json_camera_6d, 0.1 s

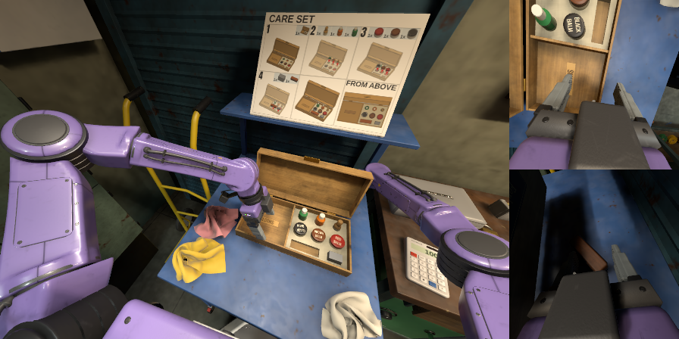R 278 61 743, -76 19 63, 39 -64 66, 64. L 34 170 537, 32 76 56, -36 64 -68, 80. Base. Camera 1412, 0 -72 -69
{"right": {"position": [0.278, 0.061, 0.743], "rotation": [-0.523, -0.748, -0.409, 0.392, -0.637, 0.663], "gripper": 0.064}, "left": {"position": [0.034, 0.170, 0.537], "rotation": [0.877, -0.014, -0.481, -0.360, 0.644, -0.675], "gripper": 0.080}, "base": [0.000, 0.000, 0.000]}

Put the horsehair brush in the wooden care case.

{"right": {"position": [0.278, 0.061, 0.744], "rotation": [-0.522, -0.748, -0.410, 0.392, -0.637, 0.663], "gripper": 0.024}, "left": {"position": [0.034, 0.170, 0.537], "rotation": [0.877, -0.014, -0.481, -0.360, 0.644, -0.675], "gripper": 0.080}, "base": [0.000, 0.000, 0.000]}
